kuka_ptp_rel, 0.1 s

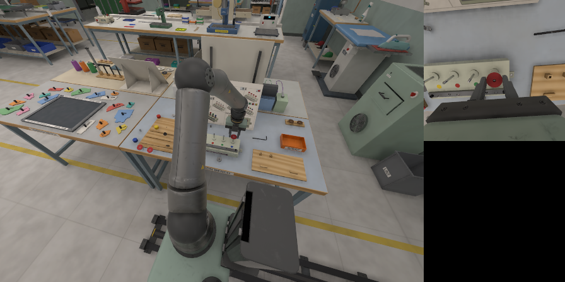R joints 77 40 -29 102 26 45 -30, -32 -518 96, 0 0 -100, -100 -2 0, 35. Torso joints 509. Base. Camera -48 75 736, 16 -62 -77, -97 -25 0

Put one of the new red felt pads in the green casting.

PTP_REL {A1 0.12, A2 0.29, A3 0.17, A4 0.01, A5 0.16, A6 -0.29, A7 -0.11}
GRIP(27.6)
